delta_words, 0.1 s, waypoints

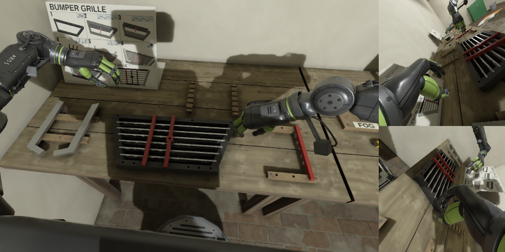R 178 444 285, 1 98 22, -100 -1 9, 25, tips 15 27 124, 24 66 125, 6 67 125, -10 40 67, -22 39 60. L -281 424 484, 42 91 2, -91 42 -6, 39, tips 15 -20 124, 24 -74 125, 7 -74 125, -10 -40 66, -22 -39 59. Base. Head 6 55. Camera 542, 0 82 57, 100 0 0

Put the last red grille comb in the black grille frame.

R right 54 down 2 near 4 ccw 1 open 1t500500500i500500500m500501500r500500500l501500500 L left 1 tipaway 1 close 1t500500500i500500500m499501500r500500500l500500500 B500500500 E502500
